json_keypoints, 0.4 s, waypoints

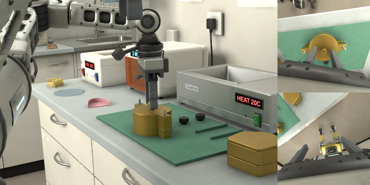R 278 29 1249, 0 0 -100, 0 -100 0, 110. L 369 456 997, 0 0 -100, -2 100 0, 44. Base. Camera 212 -593 1271, 11 97 -23, 99 -13 -4
{"right": {"points": [278.1, 28.8, 1369.3, 278.0, 93.8, 1249.3, 278.0, -36.2, 1249.4]}, "left": {"points": [369.0, 455.8, 1116.8, 368.5, 488.2, 996.9, 369.7, 424.1, 996.7]}, "base": [0.0, 0.0, 0.000]}

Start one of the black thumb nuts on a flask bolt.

{"right": {"points": [277.9, 28.7, 1369.4, 277.9, 93.7, 1249.4, 277.9, -36.3, 1249.4]}, "left": {"points": [400.5, 468.1, 1150.7, 390.1, 498.7, 1030.8, 411.0, 438.0, 1030.6]}, "base": [-0.1, 0.0, 0.000]}
